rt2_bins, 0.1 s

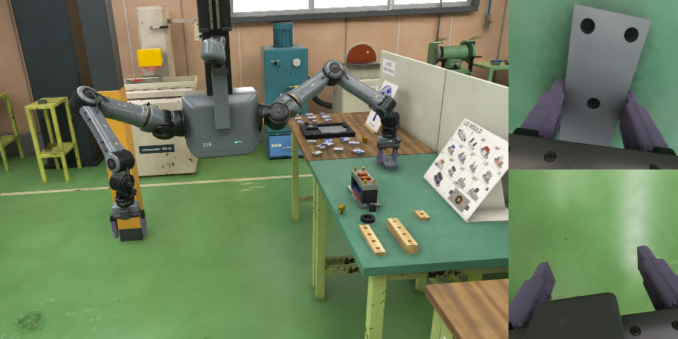R 363 -396 783, 0 0 -100, 0 -100 0, 94. L 18 779 842, 0 0 -100, -14 -99 0, 58. Base. Camera 1852 -91 1574, -93 11 -36, 14 99 -4

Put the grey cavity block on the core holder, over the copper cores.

0 128 128 128 128 128 128 0 138 120 137 128 128 128 125 128 128 128
